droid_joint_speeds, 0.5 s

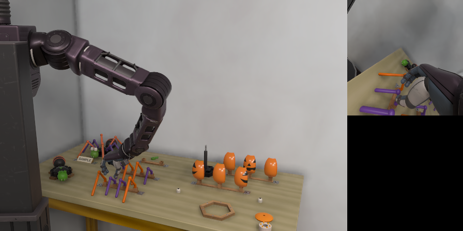R joints -42 67 -16 103 -30 22 43, 226 -276 77, 25 13 -96, 40 89 23, 27, tips 13 19 104, 20 59 105, 5 59 105, -8 34 55, -18 33 50. Torso joints 839. Base. Camera -1007 -462 611, 97 -4 -24, -4 -100 0

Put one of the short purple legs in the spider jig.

[0.18, -0.08, -0.15, -0.12, -0.07, 0.04, 0.02, 0.67, 0.000, 0.000, 0.000, 0.000, 0.000, 0.000, 0.000, 0.000, 0.000, 0.000, 0.000, 0.000, 0.000, 0.000, 0.000, 0.000, 0.000, 0.000, 0.000]
